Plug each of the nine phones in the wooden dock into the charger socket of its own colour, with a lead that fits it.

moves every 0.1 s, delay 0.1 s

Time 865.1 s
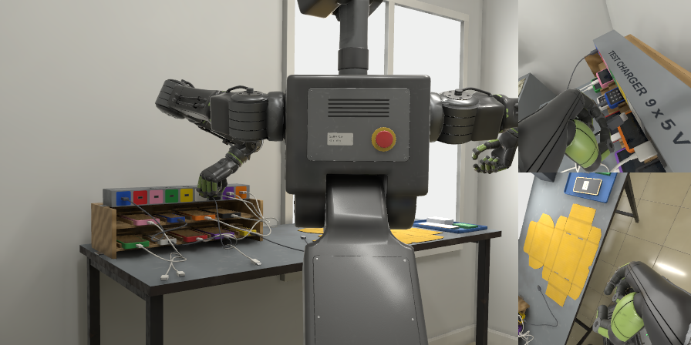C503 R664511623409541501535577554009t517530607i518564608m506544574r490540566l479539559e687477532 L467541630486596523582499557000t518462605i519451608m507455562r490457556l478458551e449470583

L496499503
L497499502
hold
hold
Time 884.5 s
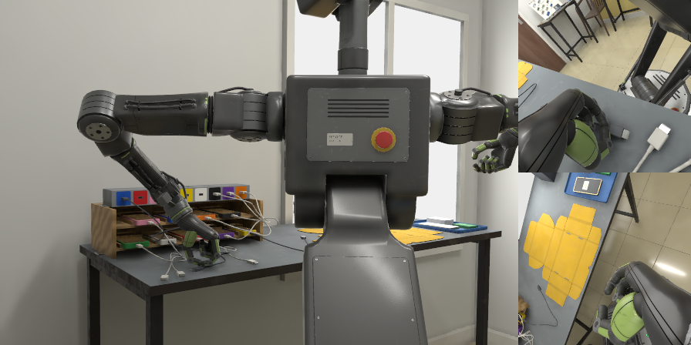C503 R664511623409541501535577554009t517530607i518564608m506544574r490540566l479539559e687478533 L470577561500599486400500499000t518460606i520449608m507456567r490458560l479460554e420486518

Lt500499499
L500499500i500501499m500500501
L500494500t500502500i500497500m500500502r500501501l500500501
L500489500t500508501i499489500m500501503r500502503l500500502e502501491
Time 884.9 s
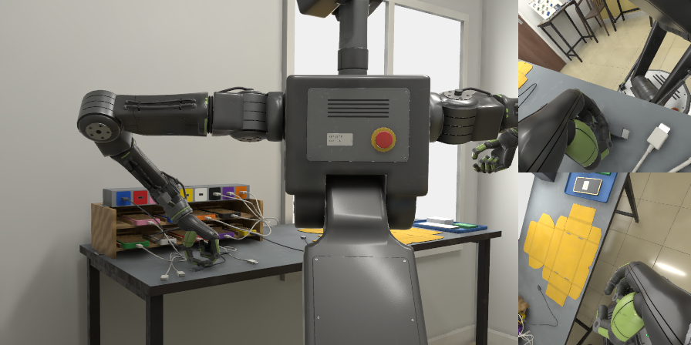C503 R664511623409541501535577554009t517530607i518564608m506544574r490540566l479539559e687478533 L470577561500599486400500499000t517461606i519449608m507456568r490458560l479460555e420486518

L500489500498505501500t500513502i498484500m500501504r500501505l500500503e500503500
L501492501495511502500t500512500i498486500m500501503r500501505l500500503
L502495502493514502500m499499503r500500502
L502497502493515502500t500502499r500500501
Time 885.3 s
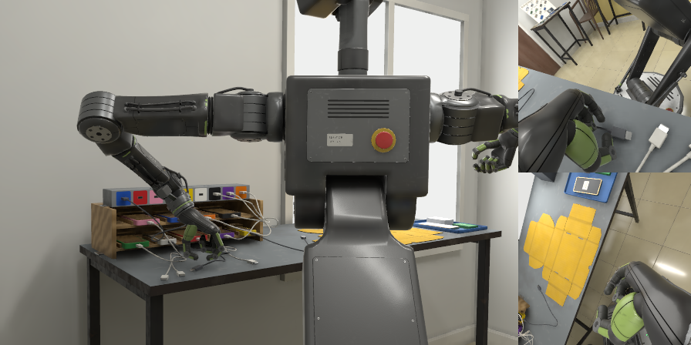C503 R664511622409541501535577554009t517530607i518564608m506544574r490540566l479539559e687478533 L470573561497599483400499508012t517472607i517434608m507457572r491460565l479460558e420486519

L502498502493516503500l500501501
L502499502493517503500m500500501
L502498501493517503500i500501500
L502498501493516503500
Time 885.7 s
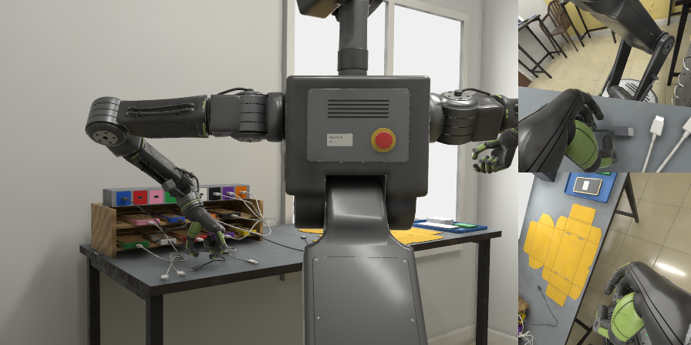C503 R664511623409541501535577554009t517530607i518564608m506544574r490540566l479539559e687478533 L471572562488596474405497532016t517474606i517431608m506457574r491460566l479461559e421488532

L502498501493516503500
L502498501493516502500
L502498501493516502500e510502532
L502498501493515503500
